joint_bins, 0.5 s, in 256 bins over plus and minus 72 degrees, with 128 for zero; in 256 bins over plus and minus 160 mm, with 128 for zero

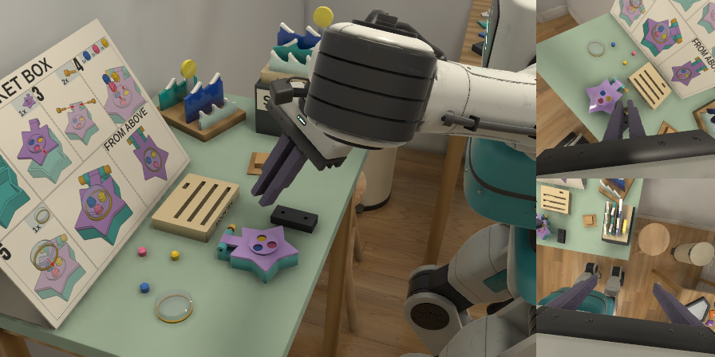R joints 140 51 -92 114 -44 108 -109, 292 -207 325, 0 0 -100, 0 -100 0, 128. L joints 122 46 -123 136 71 -73 150, 422 199 88, 44 9 -89, 77 -55 33, 10. Torso joints 289. Base. Camera 196 850 630, 26 -76 -60, -95 -32 -1

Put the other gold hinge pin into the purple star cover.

128 128 128 128 128 128 128 255 119 171 131 84 191 144 64 1 128 128 128 128
